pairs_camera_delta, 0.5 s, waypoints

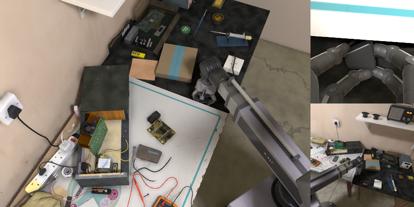R 235 -23 1539, 2 53 85, -94 -27 19, 29, tips 20 -24 146, 18 21 145, -18 19 144, -18 8 139. Camera 2032, -2 -53 -85

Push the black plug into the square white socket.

position x=+0 y=-3 z=-5 grip=-15 thumb thumb_x=-1 thumb_y=+27 thumb_z=-12 index index_x=+0 index_y=-31 index_z=-14 middle middle_x=+0 middle_y=-24 middle_z=-10 ring ring_x=+0 ring_y=+3 ring_z=-1
